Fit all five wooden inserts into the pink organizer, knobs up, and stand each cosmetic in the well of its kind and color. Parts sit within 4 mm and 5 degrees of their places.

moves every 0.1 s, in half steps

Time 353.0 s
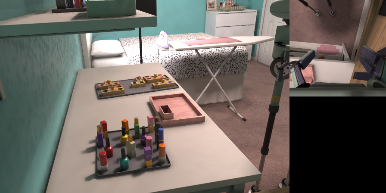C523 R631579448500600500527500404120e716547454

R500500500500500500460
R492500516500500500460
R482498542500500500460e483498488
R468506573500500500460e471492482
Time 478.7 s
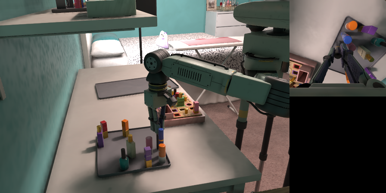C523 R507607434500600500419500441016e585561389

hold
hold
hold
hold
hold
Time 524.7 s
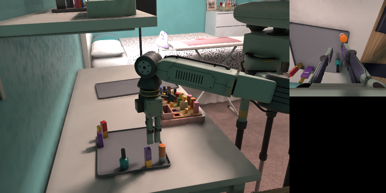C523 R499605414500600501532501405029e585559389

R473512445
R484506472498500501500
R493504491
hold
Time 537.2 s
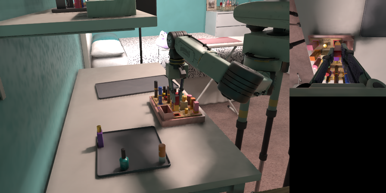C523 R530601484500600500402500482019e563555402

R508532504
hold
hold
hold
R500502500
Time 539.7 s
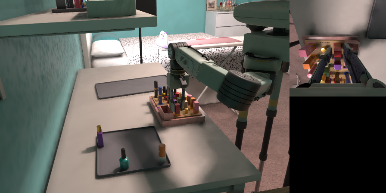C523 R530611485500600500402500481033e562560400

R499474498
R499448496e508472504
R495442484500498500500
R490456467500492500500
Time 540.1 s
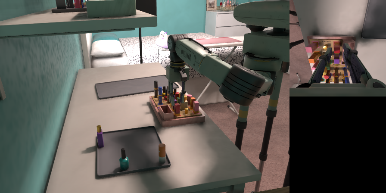C523 R530602482500600500402500480033e564557400

R481480436499480498500
R472498408499470498500
R464510389500458500500e574514458
R462512383500450500500
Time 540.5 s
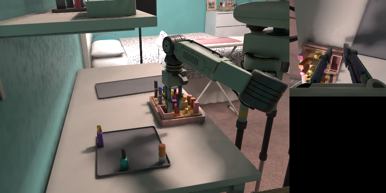C523 R524601463500600500410500456033e575559393

R460512377500442500500
R461512378500442500500
R461514378498442501500e552504482
R461514378497444500500e541500488
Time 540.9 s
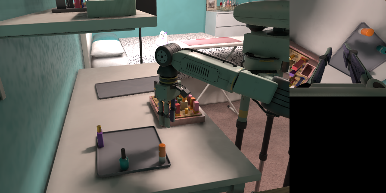C523 R516604437500600501435501424033e588561388

R462512383497450500500e531502491
R464514389498456501500e521506494
R473514412498470501500e512506496
R481514439498484501500e506504498
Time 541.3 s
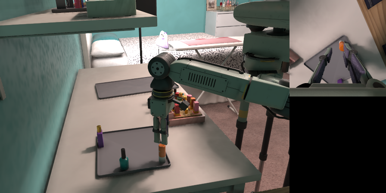C523 R510607416501600501458501409033e593562387

R488508469e502504499
hold
R498500501498500501500
hold
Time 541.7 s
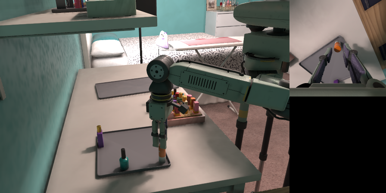C523 R509607414500600500459500409033e593563386

R498502501
R498518501
R501534502
R501538502
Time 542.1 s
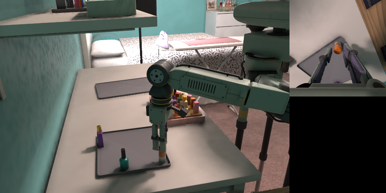C523 R509612414500600500459500409033e593565386

R500532500
R500518500
hold
hold
hold
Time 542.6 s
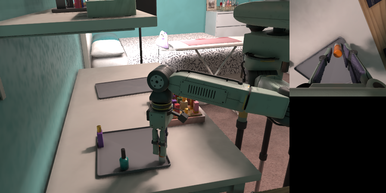C523 R509615414500600500459500409033e594567386

R500500500500500500481
hold
hold
hold
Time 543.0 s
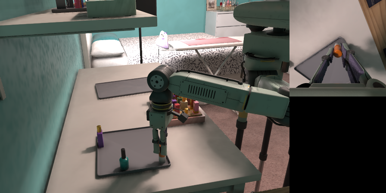C523 R509615414500600500459500409022e594567386

hold
hold
hold
R500500500500500500490
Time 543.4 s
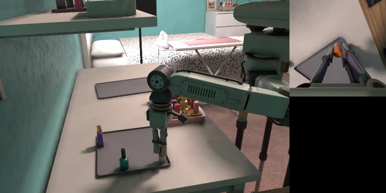C523 R509615414500600500459500409022e594567386

hold
hold
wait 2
R500474503
R502448509e499468506
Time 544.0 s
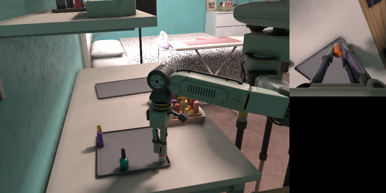C523 R509614414500600500459500409021e594567386

R510444533500498500500
R521454560500496500500
R527464590500494500500
R534468613500492500500e483464513
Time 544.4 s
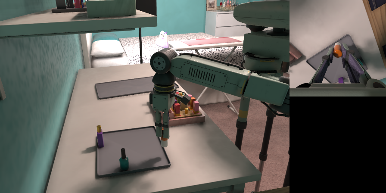C523 R512603426499600500462500408021e593560387

R537470623502492499500e473460518
R539470622502490499500e469458522
R540470623502488499500e462456527
R540468626502488499500e455452533
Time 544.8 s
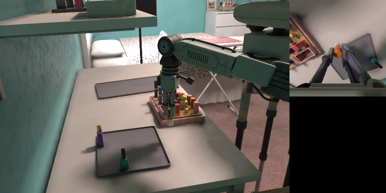C523 R520597451499600499469499405021e586551392

R538468625502488499500
R540470626502486499500e431474541
R538470627502486499500e424476549
R538472627504488499500e413488557
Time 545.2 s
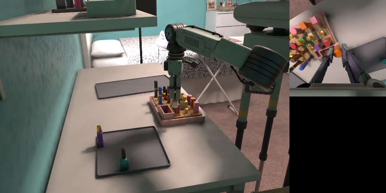C523 R528591477500600499478499403021e573543401

R538474627503488500500e407490567
R540480626502488499500e400500577
R541486631502488499500e396502594
R540494626502488499500e404506602
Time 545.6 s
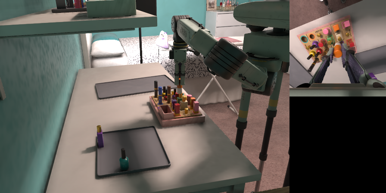C523 R536586504500600499486499401021e553541417

R536512619503490500500e419506604
R533532608503492500500e428520599
R525560584503494500500e439538578
R520582565502496499500
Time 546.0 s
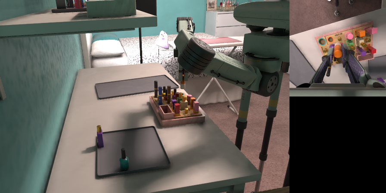C523 R543592526500600499492499400021e537545437

R513578543
R509558528
R504532515
hold
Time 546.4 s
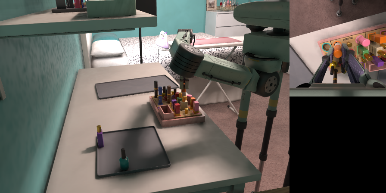C523 R545605533500600499493500400021e532549444

hold
hold
R500500500
R498504501500500503500
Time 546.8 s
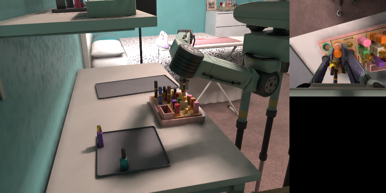C523 R545605533500600500493500400021e532549443

R498506501
R500510500
R500512500
R500512500
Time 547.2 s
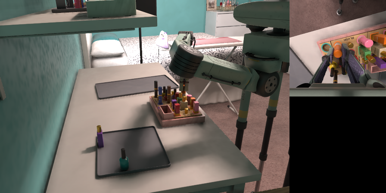C523 R545607533499600500493500400021e532550444

R500512500
R500512500
R500510500
R500510500
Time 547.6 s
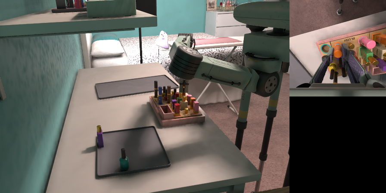C523 R545610533499600500493500400021e532551444

R500512500
R500512500
R500510500
hold
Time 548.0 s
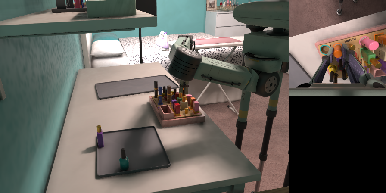C523 R545612533499600500493500400021e531552444

hold
R500502500500500500510
R500502500500500500509
hold
hold
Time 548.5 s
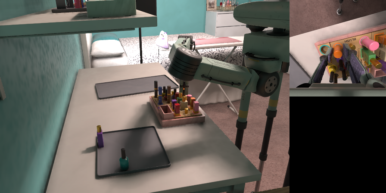C523 R545612533499600500493500400031e531552444

hold
hold
R500470500
R499440498500500497500
R492422493e514470489
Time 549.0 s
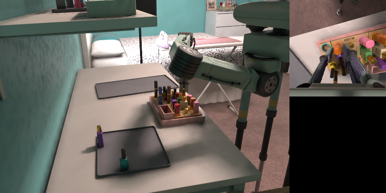C523 R545606533499600500493500400031e532550444

R481424482
R455434459
R433452436
R415476419
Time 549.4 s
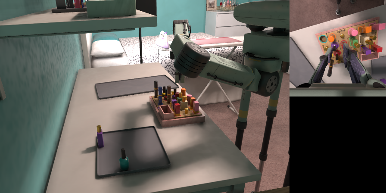C523 R536593525500600500493500400031e536548436

R406494411e528528428
R403506408e528530435
R402512406e536512439
R403514408e539496449
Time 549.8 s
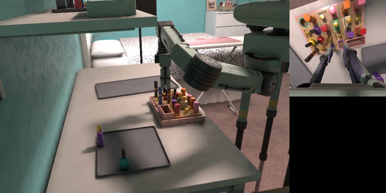C523 R517593506501600501493501400031e543553422

R402512406e531504458
R399514406e520518467
R399516406e512522476
R402514409e508518484
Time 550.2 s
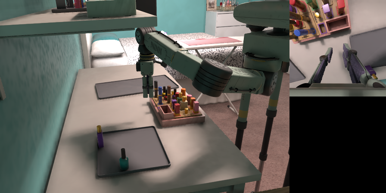C523 R497595486501600501493501400031e547556415

R402514406e503518490
R402516406e496516498
R399516406e489516506
R400514408e484512515
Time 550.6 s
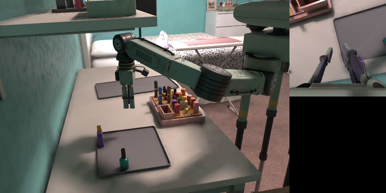C523 R477598467501600501493501400031e546559414

R400516408e478508524
R403516411e475506532
R408516414e468506540
R426516431
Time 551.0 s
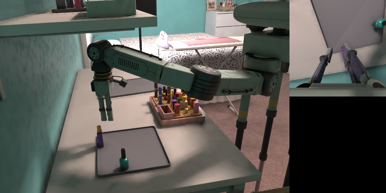C523 R457601448501600501493501400031e540561421

R450514455
R474510477
R488504491
hold
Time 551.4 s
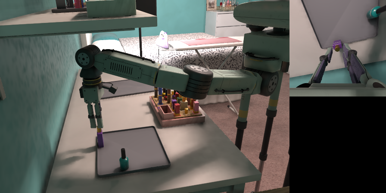C523 R451603441501600501493501400031e537562426

hold
hold
hold
R501518502
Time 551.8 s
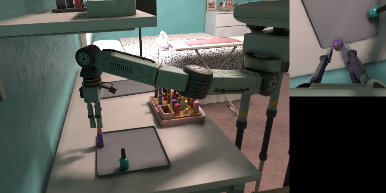C523 R451603442500600500493500400031e537562426

R501534502
R500538500
R500528500
R500516500
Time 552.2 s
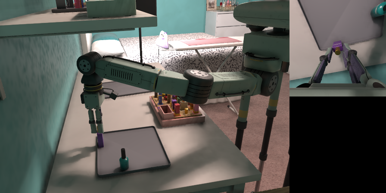C523 R451609442500600500493500400031e537566424

hold
hold
hold
R500500500500500500477
hold
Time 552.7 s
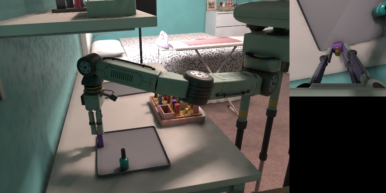C523 R451610442500600500493500400028e537566424

hold
hold
hold
hold
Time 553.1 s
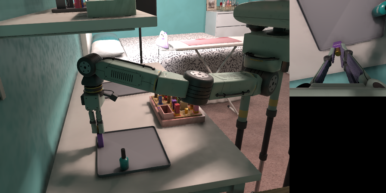C523 R451610442500600500493500400014e537566424

hold
hold
hold
hold
R502476503
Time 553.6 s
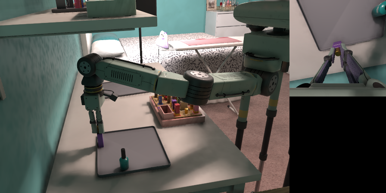C523 R451610442500600500493500400014e537566424

R508452507e504470505
R522446521500506500500
R540460535500516500500
R560476557500532500500
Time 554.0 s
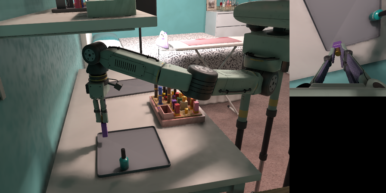C523 R456601447499600500486500401014e540561422

R579480576500548500500e533490461
R590480587502562499500e535472467
R591482584500568497500e528468478
R592484586500572497500e519482485
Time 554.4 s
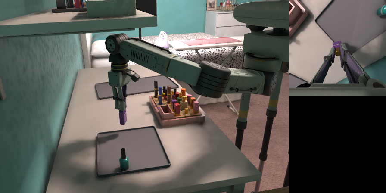C523 R474597465499600499444499417014e547557415

R593484587500576497500e508492494
R589482585502576496500e502500499
R591480588500578497500e496494505
R591482588502576499500e501472512
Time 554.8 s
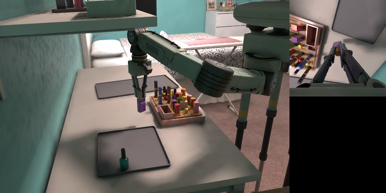C523 R493593483499600499409499459014e548555414

R589484585502570499500e498470517
R585484581500560497500e489482521
R579490576500552497500e480496526
R562510561502538499500e482504522
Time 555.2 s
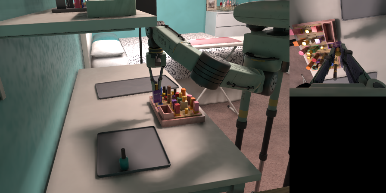C523 R510591499499600499400499498014e546551418

R544532544502524499500
R526546528
R515546516
R509530508
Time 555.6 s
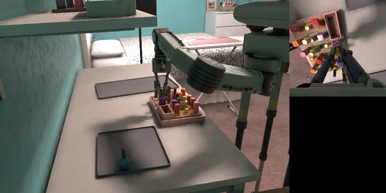C523 R515600505500600500400500505014e543555420

hold
hold
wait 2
R500502500500502500500
R502506499
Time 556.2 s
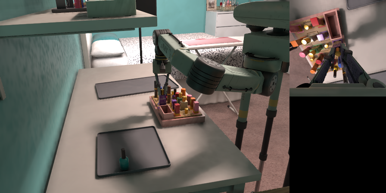C523 R515600505500600500400500505014e543555420

R502510499
R500512500
R500512500
R500512500
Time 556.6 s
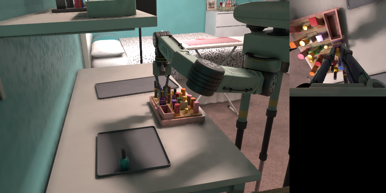C523 R515603505500600500400500506014e543557420

R500510500
R500510500
R500512500
R500512500e502498499
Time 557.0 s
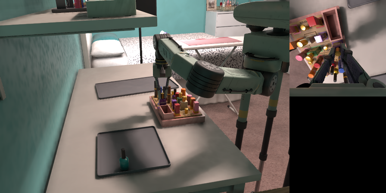C523 R516605505500600500400500506014e543558419

R500510500
R500508500
hold
hold
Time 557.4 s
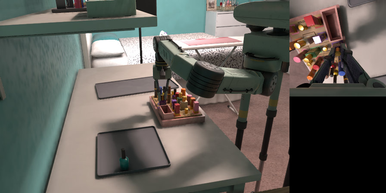C523 R515607505500600500400500506014e543558419

R500500500
hold
R500500500500500500510
R500500500500500500509
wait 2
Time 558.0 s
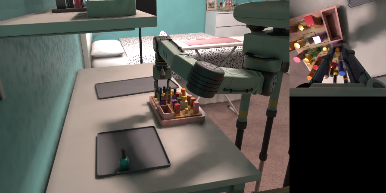C523 R515607505500600500400500506024e543558419

hold
hold
hold
hold
R500474500
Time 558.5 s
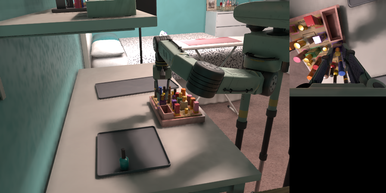C523 R515607505500600500400500506023e543558419

R499448496
R497444480
R492460458
R485482425e540504451
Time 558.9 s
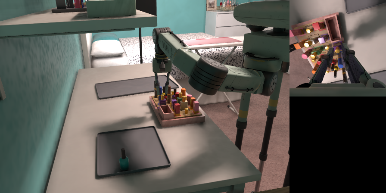C523 R515597500500600500400500506023e546555417

R474500398e555510437
R466510382e571494435
R460512377e570496440
R454510376e557508453
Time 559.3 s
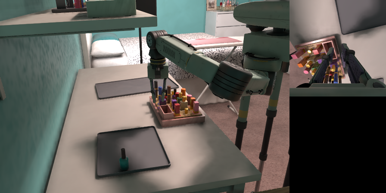C523 R509598477500600501400500506023e559555404

R448510381e542524463
R446512382e540500474
R444512382e538486481
R441510381e523496487
